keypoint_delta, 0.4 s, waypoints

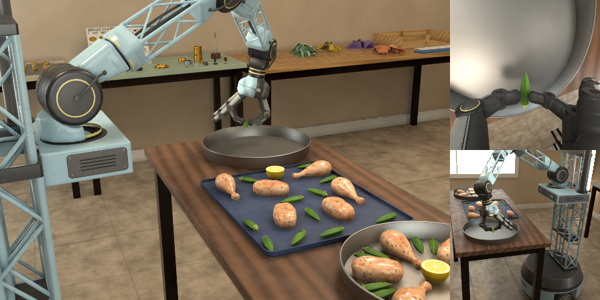R 59 531 1913, -23 97 -2, -97 -23 -4, 11, tips 0 -19 158, 30 113 167, 0 15 160, -30 113 167. Base. Camera 604, -1 31 95, 100 3 0

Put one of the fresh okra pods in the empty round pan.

R500517537489498498511504494t500501499i500504497m500497499r500504497 B500500500
